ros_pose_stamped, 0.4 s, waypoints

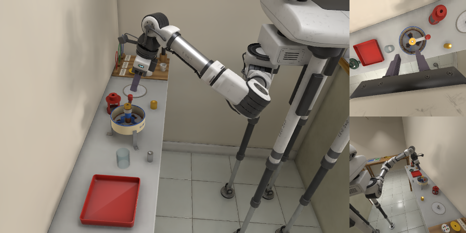R 732 153 267, 28 -3 -96, -14 -99 -2, 40. Camera 684 981 801, -9 -77 -63, -100 6 7
pose: {position: {x: 0.7321, y: 0.1525, z: 0.2668}, orientation: {x: 0.987, y: -0.073, z: 0.144, w: 0.002}}
gripper: {position: 0.0399}

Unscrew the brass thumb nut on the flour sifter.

pose: {position: {x: 0.7617, y: 0.1329, z: 0.1973}, orientation: {x: 0.972, y: -0.236, z: 0.017, w: 0.005}}
